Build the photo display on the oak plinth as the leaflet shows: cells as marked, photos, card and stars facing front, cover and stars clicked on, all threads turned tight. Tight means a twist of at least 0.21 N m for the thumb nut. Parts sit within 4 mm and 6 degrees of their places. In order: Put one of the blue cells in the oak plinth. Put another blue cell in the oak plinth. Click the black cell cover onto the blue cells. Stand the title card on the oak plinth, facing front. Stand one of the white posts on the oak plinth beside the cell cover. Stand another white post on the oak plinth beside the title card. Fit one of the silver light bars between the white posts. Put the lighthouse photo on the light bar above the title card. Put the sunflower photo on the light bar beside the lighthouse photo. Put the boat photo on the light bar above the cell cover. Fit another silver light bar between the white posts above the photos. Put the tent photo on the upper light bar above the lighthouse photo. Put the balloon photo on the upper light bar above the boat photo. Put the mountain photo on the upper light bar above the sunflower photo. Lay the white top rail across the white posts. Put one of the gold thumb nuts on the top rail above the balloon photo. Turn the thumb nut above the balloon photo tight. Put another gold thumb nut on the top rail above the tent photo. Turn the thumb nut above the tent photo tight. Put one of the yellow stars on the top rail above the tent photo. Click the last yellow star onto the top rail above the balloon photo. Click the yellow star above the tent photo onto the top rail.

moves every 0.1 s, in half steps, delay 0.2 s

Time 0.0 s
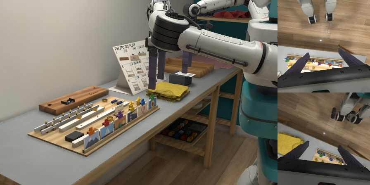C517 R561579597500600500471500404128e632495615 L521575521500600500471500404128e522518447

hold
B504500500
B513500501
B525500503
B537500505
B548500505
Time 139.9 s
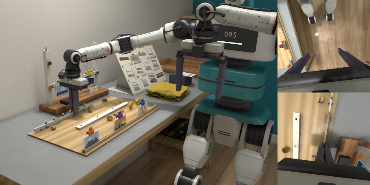C517 R431633585500600500414500552005e487559635 L553575493500600500584500446128e625518474

R501470503
R500456510
R501442527500502500500
R504434544
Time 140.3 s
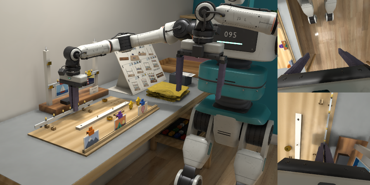C517 R431627586500600500414500551005e487555637 L553575493500600500584500446128e625518474

R505432557
R507430558e512350532
R507424558e521350519
R507422565
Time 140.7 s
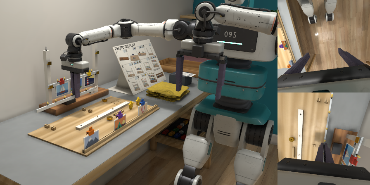C517 R432612598500600500415500552005e488531645 L553575493500600500584500446128e625518474

R506422569
R506424569501502498500
R506422567501502498500
R506424567
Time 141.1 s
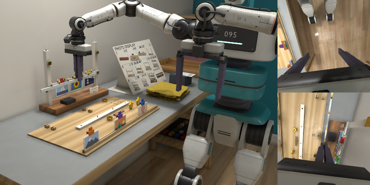C517 R433597610500600499415500552005e494513649 L553575493500600500584500446128e625518474

R507424568
R507424568
R506424567501502498500
R506424567
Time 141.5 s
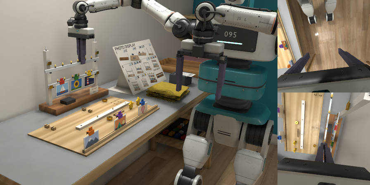C517 R435580625500600499415500553005e503503653 L553575493500600500584500446128e625518474

R503438560
R500456553
R493492539
R489526524502502501500
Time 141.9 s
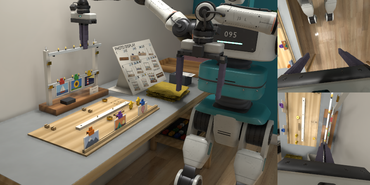C517 R436564640501600499416501554005e509498656 L553575493500600500584500446128e625518474

R488536514
R491526506
R496514502
hold
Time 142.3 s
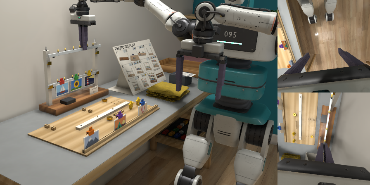C517 R433570644500600500416500554005e507500657 L553575493500600500584500446128e625518474

hold
hold
R497502501
R494504501
R491510503
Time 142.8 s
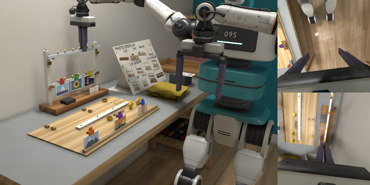C517 R433570644500600500416500554005e507501657 L553575493500600500584500446128e625518474

R488514504
R491516503
R494516501
R498516499
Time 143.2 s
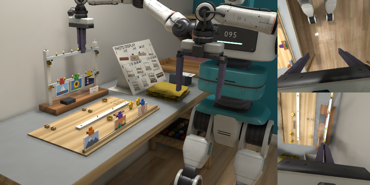C517 R431573645500600500416500554005e505503656 L553575493500600500584500446128e625518474

R500516500
R500512500
R500506500
hold
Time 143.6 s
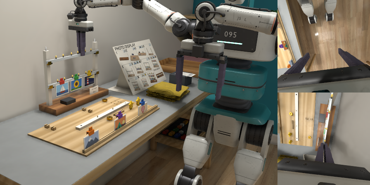C517 R431577645500600500416500554005e505504656 L553575493500600500584500446128e625518474

hold
R500502500500498500515
hold
R500502500500500500500
hold
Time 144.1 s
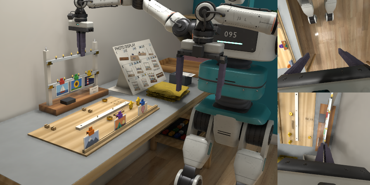C517 R431577645500600500416500554005e505504656 L553575493500600500584500446128e625518474

hold
hold
R500488500
R500474500
R504452493
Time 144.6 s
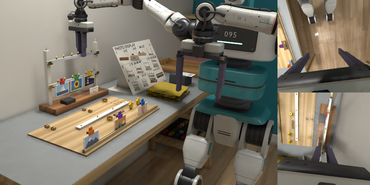C517 R431577645500600500416500554020e505503656 L553575493500600500584500446128e625518474

R511436481500500500503
R524442461
R536460440
R542488427
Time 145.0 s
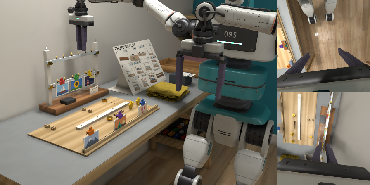C517 R433566642500600500416500554020e507498655 L553575493500600500584500446128e625518474

R545514422
R546532418
R545540419
R547542420
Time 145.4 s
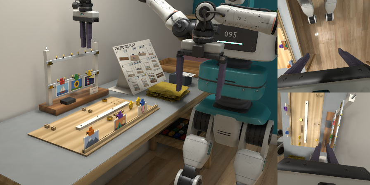C517 R441564628500600501416499554023e511494655 L553575493500600500584500446128e625518474

R547542420
R547542420498498499500
R547542420
R547542420
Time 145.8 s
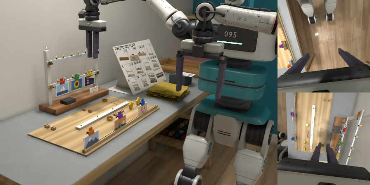C517 R452574608500600501416499554023e510493653 L553575493500600500584500446128e625518474

R544542421
R544542421
R547542420
R547540420
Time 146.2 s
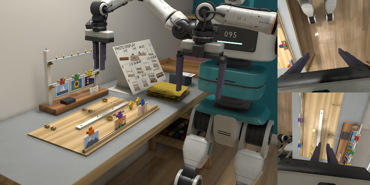C517 R461582592500600501415499553023e505493648 L553575493500600500584500446128e625518474

R545540419
R545542419
R544542421e472498428
R544540421497498501500
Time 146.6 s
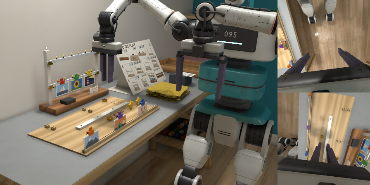C517 R471591574500600501415500553023e497496638 L553575493500600500584500446128e625518474

R544540421
R538540429
R532540442
R520530463
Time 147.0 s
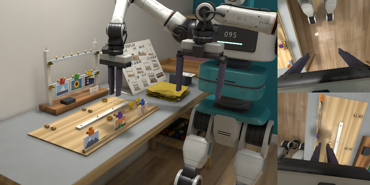C517 R482602555500600501415499552023e491494615 L553575493500600500584500446128e625518474

R507520483
R501510496
hold
R500500500
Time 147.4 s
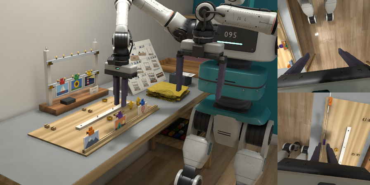C517 R486608548500600500415500552023e490495608 L553575493500600500584500446128e625518474

hold
hold
R498504499
R497510501
R497522501500498500500
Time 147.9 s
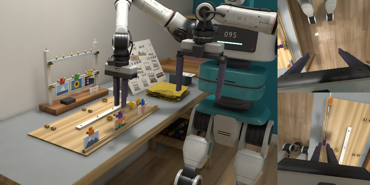C517 R486608548500600500415500552023e490495608 L553575493500600500584500446128e625518474

R497530501
R498530499
R500524500
R500516500500500500500
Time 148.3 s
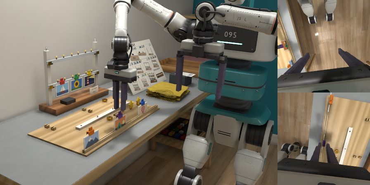C517 R486614548500600500414500552023e488497605 L553575493500600500584500446128e625518474

R500510500
hold
hold
R500498500500500500477
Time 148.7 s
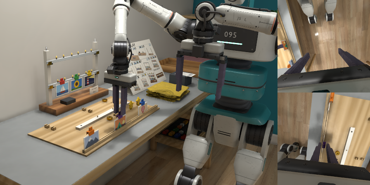C517 R486617548500600500414500552023e488498604 L553575493500600500584500446128e625518474

hold
hold
hold
hold
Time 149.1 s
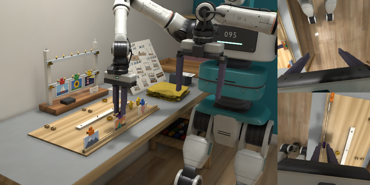C517 R486617548500600500414500552017e488498604 L553575493500600500584500446128e625518474

hold
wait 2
R497494501
R497484501
R499470502
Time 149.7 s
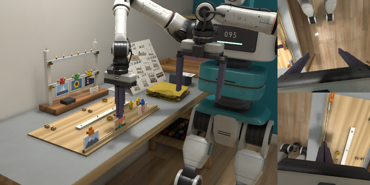C517 R486617548500600500414500552002e488498604 L553575493500600500584500446128e625518474

R498460506
R489454524
R482454544
R472456566
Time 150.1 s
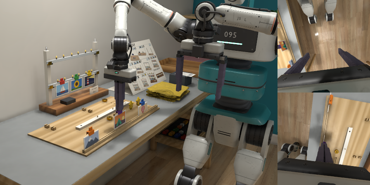C517 R485611549500600500414500552002e489496607 L553575493500600500584500446128e625518474

R464456582
R464456589503502499500
R463456591e535498587
R462456592e545488576
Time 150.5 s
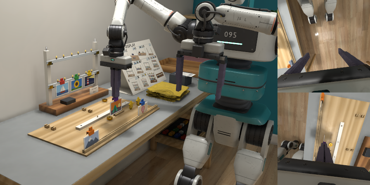C517 R479599564500600499414501552002e494497633 L553575493500600500584500446128e625518474

R463456593e551482564
R461456594e553478553
R459456593502502501500
R462454592
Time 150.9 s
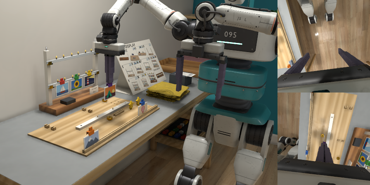C517 R472591582500600499415501552002e502495645 L553575493500600500584500446128e625518474

R462454592
R459454593
R459454593503502499500
R462456592
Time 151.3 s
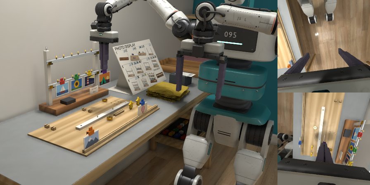C517 R463581602500600499415501553002e513492655 L553575493500600500584500446128e625518474

R463456591
R461456590
R461456590
R461456590
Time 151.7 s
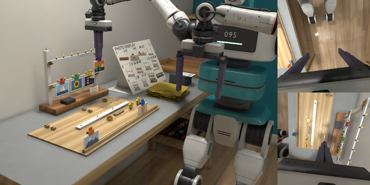C517 R455571622501600499415501553002e519492660 L553575493500600500584500446128e625518474

R461458590502502501500
R464468582
R469482571
R474510550
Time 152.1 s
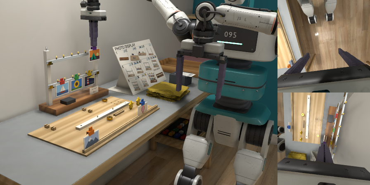C517 R446561642500600499416501554002e519494661 L553575493500600500584500446128e625518474

R481532528
R489536512
R494526506
R497514501
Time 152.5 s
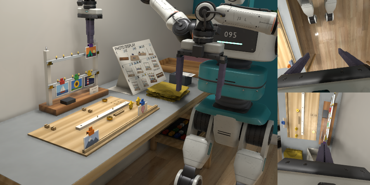C517 R441563654501600499416501554002e515498662 L553575493500600500584500446128e625518474

R498504499
hold
hold
R499504502
